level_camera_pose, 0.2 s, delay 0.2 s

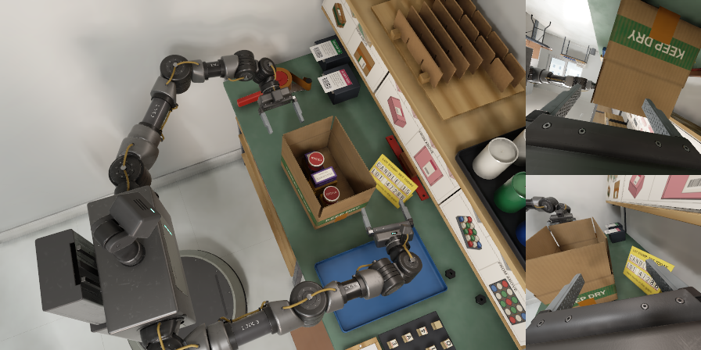R 344 1340 471, -16 26 95, 98 -9 18, 110. L 45 1341 782, 37 26 -89, 91 9 41, 109. Base. Camera 1535, -2 91 40, 100 3 0
R586835368484526595598491518110 L511835445537526411591509541109 B500500500

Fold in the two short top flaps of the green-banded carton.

R580833367482526595597491521110 L511833443539526411590510542109
